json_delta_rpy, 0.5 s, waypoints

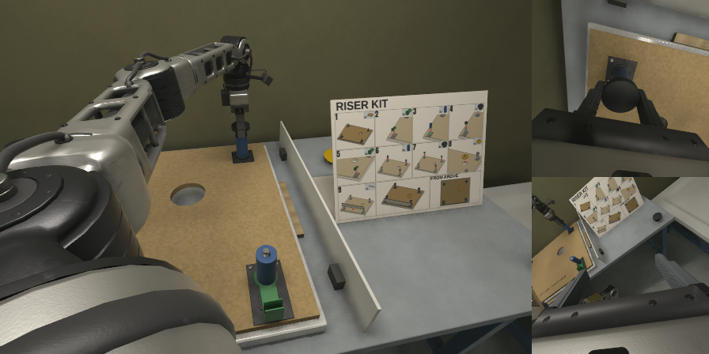R 296 -257 1137, 52 62 -58, 63 -74 -22, 110. L 460 616 903, 1 0 -100, -52 -86 0, 52. Base. Head 50 38. Camera 96 67 1234, 51 60 -62, 77 -64 0

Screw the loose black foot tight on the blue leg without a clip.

{"right": {"position": {"x": -0.1, "y": -0.5, "z": -0.1}}, "left": {"position": {"x": 1.1, "y": -1.9, "z": -0.3}, "rotation": {"roll": 1.0, "pitch": 0.3, "yaw": -62.7}, "grip": 0.42}, "base": {"forward": -0.1, "left": -0.1, "turn_left": 0.0}}
